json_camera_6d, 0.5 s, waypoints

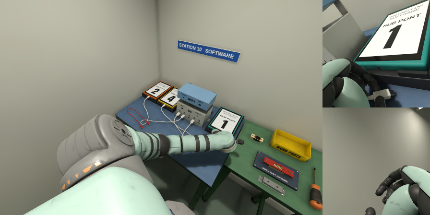R 516 290 268, 46 -11 88, 84 -26 -47, 14, tips 14 21 91, 14 58 91, 5 36 63. L 317 185 752, 27 63 73, 17 71 -68, 2, tips 14 -28 91, 16 -48 93, 6 -36 54. Base. Head 55 42. Camera 671, -4 -73 -68
{"right": {"position": [0.516, 0.290, 0.268], "rotation": [-0.280, -0.960, 0.026, 0.842, -0.258, -0.474], "gripper": 0.014, "thumb": [0.014, 0.021, 0.091], "index": [0.014, 0.058, 0.091], "middle": [0.005, 0.036, 0.063]}, "left": {"position": [0.317, 0.185, 0.752], "rotation": [0.948, -0.306, -0.089, 0.166, 0.712, -0.683], "gripper": 0.002, "thumb": [0.014, -0.028, 0.091], "index": [0.016, -0.048, 0.093], "middle": [0.006, -0.036, 0.054]}, "base": [0.000, 0.000, 0.000], "head": [0.967, 0.725]}

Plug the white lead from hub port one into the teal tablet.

{"right": {"position": [0.516, 0.290, 0.268], "rotation": [-0.280, -0.960, 0.027, 0.842, -0.259, -0.474], "gripper": 0.014, "thumb": [0.014, 0.021, 0.090], "index": [0.014, 0.058, 0.091], "middle": [0.005, 0.037, 0.062]}, "left": {"position": [0.317, 0.178, 0.746], "rotation": [0.871, -0.492, -0.011, 0.364, 0.660, -0.657], "gripper": 0.000, "thumb": [0.018, -0.050, 0.074], "index": [0.021, -0.025, 0.073], "middle": [0.006, -0.037, 0.054]}, "base": [0.000, 0.000, 0.000], "head": [0.966, 0.725]}
